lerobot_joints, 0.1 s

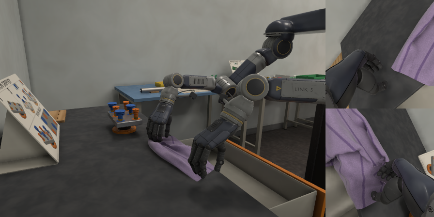R joints 18 55 -31 47 40 -68 -37, 672 -201 879, -3 -11 -99, 78 62 -9, 44, tips 15 17 124, 21 76 125, 4 76 125, -13 77 121, -27 79 109. L joints 20 66 -70 56 43 -60 23, 681 123 911, -2 7 -100, -98 20 4, 35, tips 15 -22 124, 21 -72 125, 4 -72 125, -12 -73 122, -27 -75 109. Torso joints 612. Base. Camera 1007 571 1213, -39 -89 -25, -92 40 0
{"right_j1.pos": 17.6, "right_j2.pos": 54.9, "right_j3.pos": -31.0, "right_j4.pos": 46.6, "right_j5.pos": 40.4, "right_j6.pos": -68.3, "right_j7.pos": -37.4, "right_grip.pos": 46, "right_thumb_x.pos": 15.2, "right_thumb_y.pos": 16.9, "right_thumb_z.pos": 124.2, "right_index_x.pos": 21.4, "right_index_y.pos": 76.4, "right_index_z.pos": 125.3, "right_middle_x.pos": 4.4, "right_middle_y.pos": 76.0, "right_middle_z.pos": 125.0, "right_ring_x.pos": -12.6, "right_ring_y.pos": 77.3, "right_ring_z.pos": 121.3, "right_little_x.pos": -27.2, "right_little_y.pos": 79.2, "right_little_z.pos": 109.2, "left_j1.pos": 19.8, "left_j2.pos": 65.9, "left_j3.pos": -70.0, "left_j4.pos": 56.5, "left_j5.pos": 42.9, "left_j6.pos": -60.5, "left_j7.pos": 23.1, "left_grip.pos": 37, "left_thumb_x.pos": 14.9, "left_thumb_y.pos": -22.1, "left_thumb_z.pos": 124.2, "left_index_x.pos": 21.0, "left_index_y.pos": -72.2, "left_index_z.pos": 125.3, "left_middle_x.pos": 4.3, "left_middle_y.pos": -72.2, "left_middle_z.pos": 124.9, "left_ring_x.pos": -12.5, "left_ring_y.pos": -72.9, "left_ring_z.pos": 122.0, "left_little_x.pos": -27.5, "left_little_y.pos": -75.2, "left_little_z.pos": 108.9, "t1.pos": 611.8, "forward.pos": 0.0, "left.pos": 0.0, "turn_left.pos": 0.0}

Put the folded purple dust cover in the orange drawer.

{"right_j1.pos": 17.5, "right_j2.pos": 54.9, "right_j3.pos": -31.1, "right_j4.pos": 46.2, "right_j5.pos": 40.3, "right_j6.pos": -68.3, "right_j7.pos": -37.4, "right_grip.pos": 46, "right_thumb_x.pos": 15.4, "right_thumb_y.pos": 17.0, "right_thumb_z.pos": 124.2, "right_index_x.pos": 21.1, "right_index_y.pos": 77.0, "right_index_z.pos": 125.6, "right_middle_x.pos": 4.4, "right_middle_y.pos": 75.9, "right_middle_z.pos": 125.0, "right_ring_x.pos": -12.6, "right_ring_y.pos": 77.1, "right_ring_z.pos": 121.3, "right_little_x.pos": -27.2, "right_little_y.pos": 79.3, "right_little_z.pos": 109.1, "left_j1.pos": 16.5, "left_j2.pos": 65.8, "left_j3.pos": -70.0, "left_j4.pos": 56.7, "left_j5.pos": 36.3, "left_j6.pos": -63.5, "left_j7.pos": 36.6, "left_grip.pos": 37, "left_thumb_x.pos": 15.1, "left_thumb_y.pos": -21.6, "left_thumb_z.pos": 124.3, "left_index_x.pos": 21.0, "left_index_y.pos": -72.1, "left_index_z.pos": 125.3, "left_middle_x.pos": 4.3, "left_middle_y.pos": -71.6, "left_middle_z.pos": 124.9, "left_ring_x.pos": -12.5, "left_ring_y.pos": -72.8, "left_ring_z.pos": 122.0, "left_little_x.pos": -27.4, "left_little_y.pos": -75.0, "left_little_z.pos": 108.9, "t1.pos": 611.7, "forward.pos": 0.0, "left.pos": 0.0, "turn_left.pos": 0.0}
